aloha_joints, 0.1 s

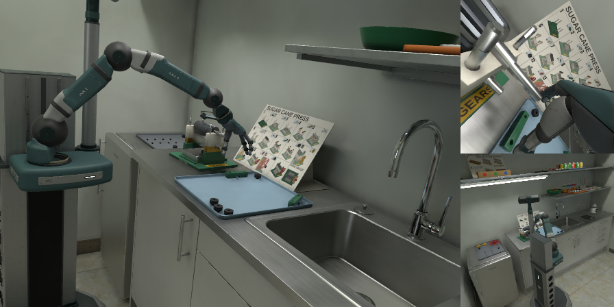R joints -67 32 82 27 -22, 317 617 1007, 23 -2 -97, 10 100 0, 96, tips 15 -12 123, 22 106 124, 4 106 126. Torso joints 571. Base. Camera 1399 -343 1371, -73 63 -25, 62 77 12
[-1.174, 0.555, 1.436, 0.468, -0.377, 1.00, 0.015, -0.012, 0.123, 0.022, 0.106, 0.124, 0.004, 0.106, 0.126, 0.571, 0.000, 0.000, 0.000]

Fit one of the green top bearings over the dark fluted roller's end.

[-1.158, 0.575, 1.449, 0.430, -0.389, 1.00, 0.015, -0.012, 0.123, 0.021, 0.106, 0.124, 0.004, 0.106, 0.126, 0.571, 0.000, 0.000, 0.000]
